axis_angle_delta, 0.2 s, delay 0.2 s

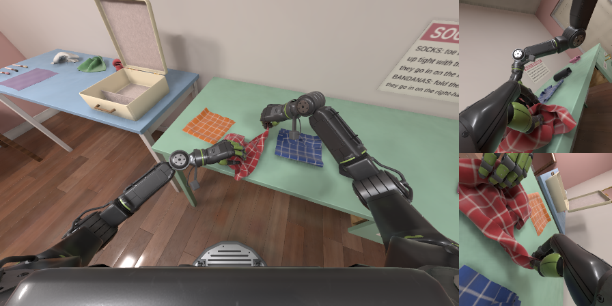R 606 -173 259, 40 -14 -90, 34 94 0, 0, tips 16 48 123, 21 55 127, 4 51 126, -13 47 122, -27 49 110. L 442 -41 235, 22 -68 -70, -20 67 -71, 17, tips 15 -31 124, 21 -63 125, 4 -63 125, -13 -62 122, -28 -63 109. Base. Head 0 52. Camera 98 -1 720, 61 0 -79, 0 -100 0

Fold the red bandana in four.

right position: 0.0 0.1 0.0; thumb: 0.4 3.0 -1.7; index: -0.2 -2.5 -1.1; middle: 0.2 -1.1 -0.6; ring: 0.0 0.1 0.0; little: 0.0 0.1 0.0
left position: -1.1 3.5 0.9; rotation: 0.01 0.07 1.00 1.5; gripper: 3.1; thumb: 0.0 0.7 0.0; index: 0.0 -0.7 0.0; middle: 0.0 -0.6 0.0; ring: 0.0 -0.8 0.0; little: 0.0 -0.9 0.0
base: 0.0 0.0 0.0
